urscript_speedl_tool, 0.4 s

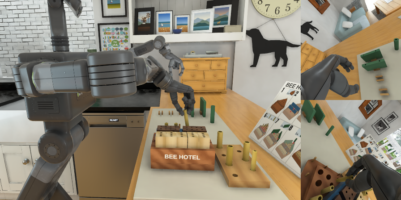R 131 228 769, 23 97 -5, 89 -19 42, 5, tips 14 33 124, 20 53 125, 4 54 126, -10 40 66, -21 39 60. L 159 139 1296, 1 100 0, -96 0 -27, 44, tips 15 -17 125, 24 -76 126, 6 -76 125, -10 -40 67, -21 -39 60. Base. Camera 404, -1 23 97, 100 2 0

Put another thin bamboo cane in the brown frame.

speedl(in_tool([0.007, -0.007, 0.045, 0.00, 0.00, 0.00]), a=5) # right
rq_move(255) # right
set_thumb([0.000, 0.000, 0.000]) # right
set_index([0.000, 0.000, 0.000]) # right
set_middle([0.000, 0.000, 0.000]) # right
set_ring([0.000, 0.000, 0.000]) # right
set_little([0.000, 0.000, 0.000]) # right
speedl(in_tool([0.000, -0.001, 0.000, 0.00, 0.00, 0.00]), a=5) # left
rq_move(138) # left
set_thumb([0.000, 0.000, 0.000]) # left
set_index([0.000, 0.000, 0.000]) # left
set_middle([0.000, 0.000, 0.000]) # left
set_ring([0.000, 0.000, 0.000]) # left
set_little([0.000, 0.000, 0.000]) # left
set_base([0.000, 0.000, 0.000])
